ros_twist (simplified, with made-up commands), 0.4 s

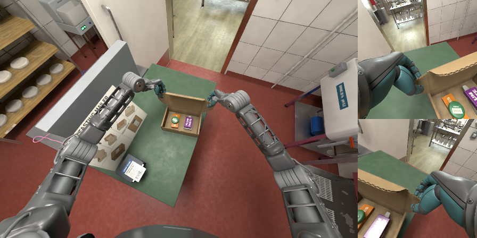R 605 -142 1059, -2 34 -94, 99 -10 -6, 23, tips 15 28 125, 21 67 125, 4 66 125, -12 66 122. L 644 138 1062, -12 -33 -94, -98 16 7, 22, tips 15 -28 124, 21 -66 126, 4 -65 125, -13 -66 121. Base. Head 5 66. Camera 219 5 1663, 41 3 -91, 8 -100 0

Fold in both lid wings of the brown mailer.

right_twist: {linear: {x: 0.001, y: 0.002, z: -0.012}, angular: {x: 0.00, y: 0.00, z: 0.00}}
right_gripper: {position: 0.010}
right_thumb: {thumb_x: 0.000, thumb_y: 0.010, thumb_z: 0.000}
right_index: {index_x: 0.000, index_y: -0.012, index_z: 0.000}
right_middle: {middle_x: 0.000, middle_y: -0.012, middle_z: 0.000}
right_ring: {ring_x: 0.000, ring_y: -0.015, ring_z: 0.000}
left_twist: {linear: {x: -0.001, y: -0.001, z: -0.012}, angular: {x: 0.00, y: 0.00, z: 0.00}}
left_gripper: {position: 0.006}
left_thumb: {thumb_x: 0.000, thumb_y: -0.010, thumb_z: 0.000}
left_index: {index_x: 0.000, index_y: 0.019, index_z: 0.000}
left_middle: {middle_x: 0.000, middle_y: 0.017, middle_z: 0.000}
left_ring: {ring_x: 0.000, ring_y: 0.015, ring_z: 0.000}
cmd_vel: {linear: {x: 0.000, y: 0.000}, angular: {z: 0.000}}
head: {pan: 0.00, tilt: 0.00}
